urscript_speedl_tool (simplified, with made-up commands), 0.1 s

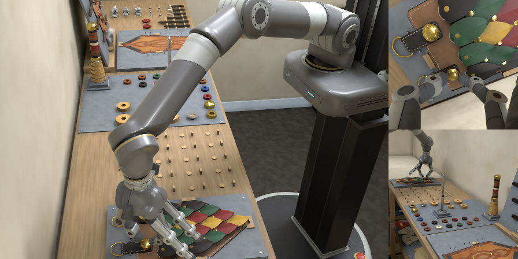R -104 806 676, 4 100 -1, 94 -4 -33, 17, tips 0 -21 175, 30 122 159, 0 19 178, -30 125 157. Base. Camera 861, 1 59 81, 100 -2 0

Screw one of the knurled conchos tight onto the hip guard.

speedl(in_tool([-0.002, 0.001, 0.004, 0.01, 0.07, -2.01]), a=5)
rq_move(225)
set_thumb([0.000, 0.000, 0.000])
set_index([0.000, 0.000, 0.000])
set_middle([0.000, 0.000, 0.000])
set_ring([0.000, 0.000, 0.000])
set_base([0.000, 0.000, 0.00])
